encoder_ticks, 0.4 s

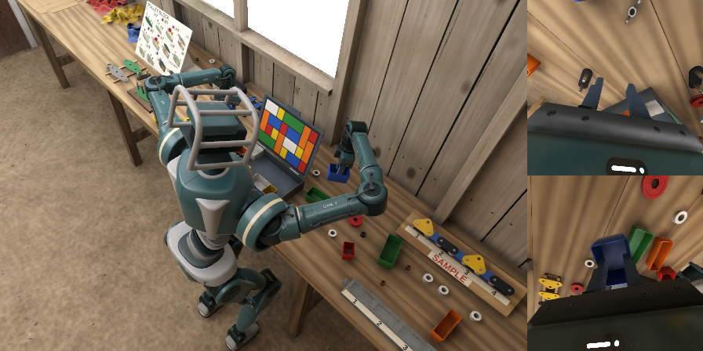R joints 104 34 -102 86 -70 89 -79, 489 -157 152, -13 6 -99, -77 -64 6, 28. L joints 107 75 -109 96 -76 93 -124, 399 412 109, -17 -13 -98, 59 -81 0, 42. Torso joints 382. Base. Camera -382 -656 1274, 44 46 -77, 73 -68 1
3234,2438,890,3029,1248,3065,1146,28,3262,2900,805,3139,1188,3109,640,42,382,0,0,2048

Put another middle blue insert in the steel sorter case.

3296,2439,880,3221,1277,3001,1505,32,3242,2873,792,2924,1112,3026,716,42,381,0,0,2048
